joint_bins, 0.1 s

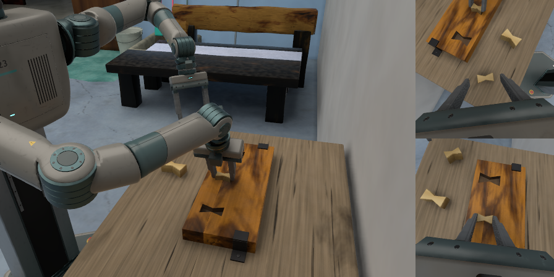R joints 74 -5 -82 70 -94 71 -35, 576 251 58, -12 41 -91, 96 29 0, 45. L joints 79 106 -98 140 -101 54 -4, 349 444 89, 30 -23 -92, -62 -78 0, 91. Torso joints 690. Base. Camera 986 -483 684, -46 73 -51, 85 52 -2

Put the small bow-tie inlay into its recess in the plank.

128 128 128 128 128 128 128 61 128 128 128 128 128 128 128 181 128 128 128 128
